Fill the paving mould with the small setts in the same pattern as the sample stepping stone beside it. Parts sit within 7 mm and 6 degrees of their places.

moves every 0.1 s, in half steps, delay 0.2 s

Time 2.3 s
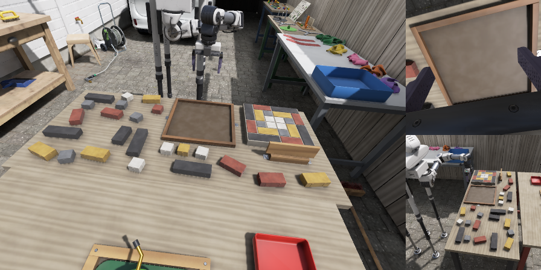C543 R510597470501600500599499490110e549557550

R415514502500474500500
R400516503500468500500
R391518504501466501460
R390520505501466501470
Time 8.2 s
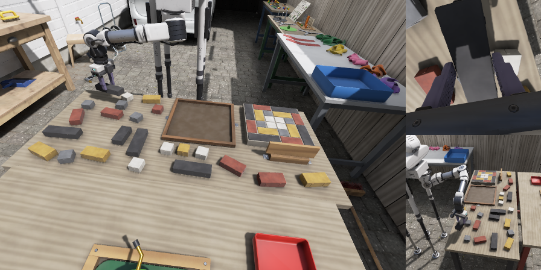C543 R386627474500600500539500592049e476555477

R597498488500540500500
R597498488500540500500
R599496487500540500500
R599496487500538500500
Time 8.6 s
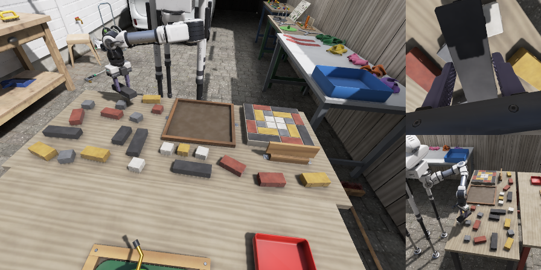C543 R406627471500600500563500578049e496556482

R597498488499538499500
R596498487499538499500
R596498487500540500500
R599496487500540500500
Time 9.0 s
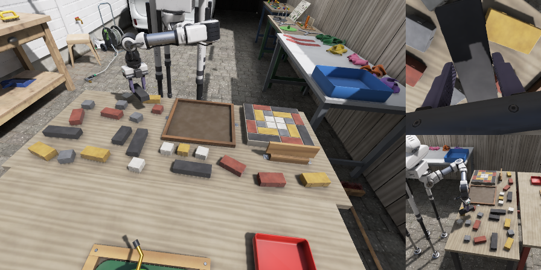C543 R426627469500600500582500558049e514557491

R597498488500540500500
R597496488499538499500
R596498487500538500500
R599500487500540500500
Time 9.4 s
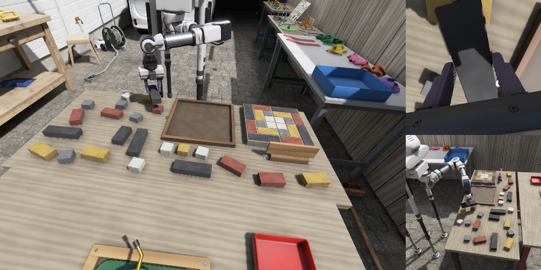C543 R444627466500600500593500536049e528560504

R596504487500540500500
R592510488499538499500
R573516490499530499500
R551520493499520499500
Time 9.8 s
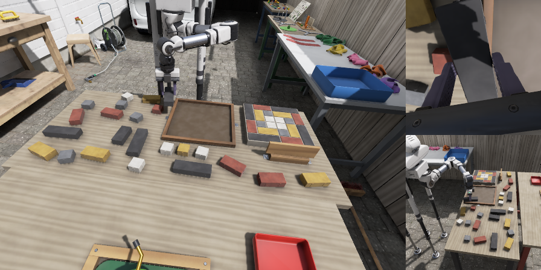C543 R466628463500600500600500506049e539563517

R525516497500510500500
R508508500
hold
hold
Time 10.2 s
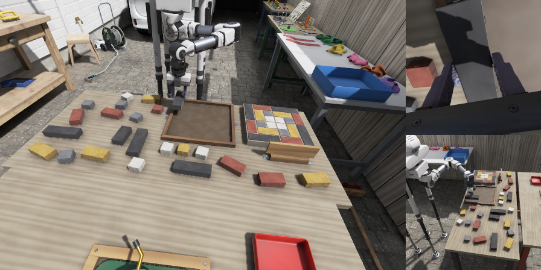C543 R477631462501600500600499490049e543566524

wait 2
R504500496
R508506491499502501500
R507520493
R503532497500500500500
